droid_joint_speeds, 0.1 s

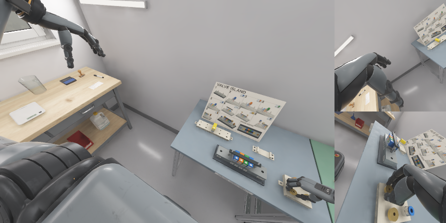R joints 44 70 -74 58 143 -52 -96, 517 -465 35, 0 0 -100, 45 89 0, 19, tips 17 28 123, 25 64 124, 6 61 124, -13 40 65. L joints -40 76 85 120 101 -98 11, 330 509 553, 0 0 -100, -100 0 0, 96, tips 17 13 122, 29 -106 123, 6 -107 125, -18 -107 121. Torso joints 816. Base. Camera 118 40 720, 58 35 -73, 51 -86 0

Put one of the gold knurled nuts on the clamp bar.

[0.01, 0.02, 0.00, 0.02, 0.00, -0.01, 0.01, 0.96, 0.000, 0.019, -0.003, 0.000, -0.018, -0.008, 0.000, 0.000, 0.000, 0.000, 0.001, -0.017, 0.00, 0.00, 0.00, 0.00, 0.00, 0.00, 0.00, 0.00, 0.000, 0.000, 0.000, 0.000, 0.000, 0.000, 0.000, 0.000, 0.000, 0.000, 0.000, 0.000, 0.000, 0.000, 0.000, 0.00]
